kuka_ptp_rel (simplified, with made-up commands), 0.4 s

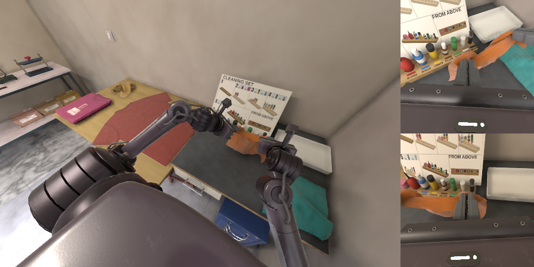R joints 15 1 -45 112 37 -63 -10, 565 40 216, 82 26 -50, 30 -95 0, 3. L joints 10 44 -3 126 -61 -37 -103, 534 182 215, 73 -36 -58, -44 -90 0, 2. Torso joints 814. Base. Head 38 48. Camera 116 52 643, 52 41 -75, 62 -79 0

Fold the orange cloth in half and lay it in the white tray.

R: PTP_REL {A1 3.24, A2 1.21, A3 8.85, A4 -1.72, A5 -0.09, A6 -2.15, A7 0.00}
R: GRIP(3.3)
L: PTP_REL {A1 17.01, A2 -11.81, A3 -15.16, A4 -9.33, A5 -1.26, A6 -11.65, A7 1.22}
L: GRIP(3.0)
